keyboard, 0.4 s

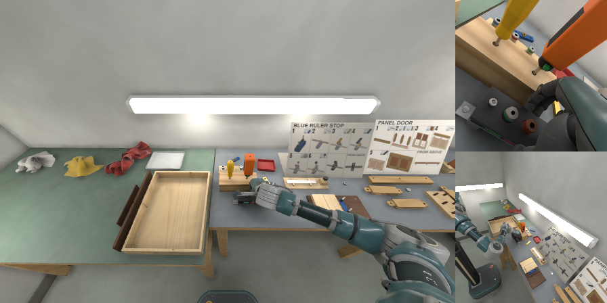R 117 643 355, 0 100 2, 1 -2 100, 45, tips 15 14 124, 24 74 125, 6 74 125, -10 40 61, -21 39 55. Base. Head 0 45. Camera 712, 0 71 70, 100 0 0

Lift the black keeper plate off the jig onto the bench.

> r2 x15 ring 0 1 -4 little -1 1 -3
